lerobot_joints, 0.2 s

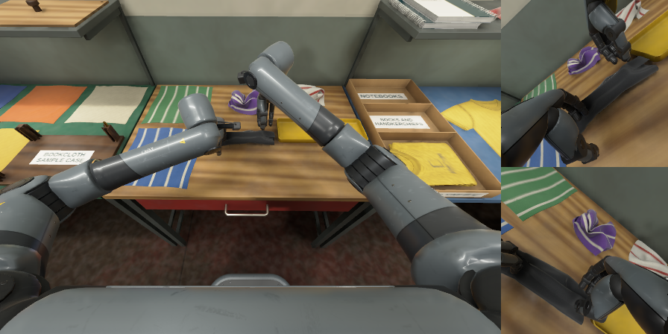R joints 56 20 -39 77 44 -98 48, 629 -43 844, -44 3 -90, 90 1 -44, 19, tips 17 31 123, 25 66 124, 6 66 124, -14 64 121. L joints 42 49 -54 117 33 -82 68, 561 104 815, -10 -1 -100, -100 0 10, 55, tips 16 -11 123, 27 -82 125, 6 -83 124, -16 -82 121. Torso joints 561. Base. Head 0 55. Camera 122 0 1305, 57 0 -82, 0 -100 0
{"right_j1.pos": 56.2, "right_j2.pos": 20.1, "right_j3.pos": -39.1, "right_j4.pos": 77.4, "right_j5.pos": 44.5, "right_j6.pos": -98.4, "right_j7.pos": 47.7, "right_grip.pos": 19, "right_thumb_x.pos": 17.0, "right_thumb_y.pos": 30.7, "right_thumb_z.pos": 123.2, "right_index_x.pos": 25.3, "right_index_y.pos": 65.9, "right_index_z.pos": 123.9, "right_middle_x.pos": 5.6, "right_middle_y.pos": 65.5, "right_middle_z.pos": 124.0, "right_ring_x.pos": -14.1, "right_ring_y.pos": 64.1, "right_ring_z.pos": 121.0, "left_j1.pos": 41.6, "left_j2.pos": 48.9, "left_j3.pos": -53.9, "left_j4.pos": 116.6, "left_j5.pos": 33.4, "left_j6.pos": -82.1, "left_j7.pos": 67.7, "left_grip.pos": 57, "left_thumb_x.pos": 16.5, "left_thumb_y.pos": -11.4, "left_thumb_z.pos": 123.5, "left_index_x.pos": 26.8, "left_index_y.pos": -82.4, "left_index_z.pos": 124.8, "left_middle_x.pos": 5.6, "left_middle_y.pos": -82.5, "left_middle_z.pos": 124.3, "left_ring_x.pos": -15.8, "left_ring_y.pos": -82.4, "left_ring_z.pos": 120.7, "t1.pos": 560.5, "forward.pos": 0.0, "left.pos": 0.0, "turn_left.pos": 0.0, "pan.pos": -0.1, "tilt.pos": 55.0}

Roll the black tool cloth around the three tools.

{"right_j1.pos": 54.1, "right_j2.pos": 20.7, "right_j3.pos": -38.4, "right_j4.pos": 81.6, "right_j5.pos": 43.9, "right_j6.pos": -99.3, "right_j7.pos": 49.6, "right_grip.pos": 13, "right_thumb_x.pos": 17.0, "right_thumb_y.pos": 33.7, "right_thumb_z.pos": 124.2, "right_index_x.pos": 25.3, "right_index_y.pos": 60.9, "right_index_z.pos": 124.9, "right_middle_x.pos": 5.6, "right_middle_y.pos": 61.7, "right_middle_z.pos": 124.3, "right_ring_x.pos": -14.1, "right_ring_y.pos": 59.1, "right_ring_z.pos": 121.0, "left_j1.pos": 41.6, "left_j2.pos": 48.7, "left_j3.pos": -54.2, "left_j4.pos": 116.0, "left_j5.pos": 34.1, "left_j6.pos": -82.3, "left_j7.pos": 67.4, "left_grip.pos": 56, "left_thumb_x.pos": 16.6, "left_thumb_y.pos": -11.2, "left_thumb_z.pos": 123.5, "left_index_x.pos": 26.8, "left_index_y.pos": -80.1, "left_index_z.pos": 124.9, "left_middle_x.pos": 5.6, "left_middle_y.pos": -83.4, "left_middle_z.pos": 124.6, "left_ring_x.pos": -15.4, "left_ring_y.pos": -82.6, "left_ring_z.pos": 120.7, "t1.pos": 560.2, "forward.pos": -0.1, "left.pos": 0.0, "turn_left.pos": 0.0, "pan.pos": 0.0, "tilt.pos": 55.0}
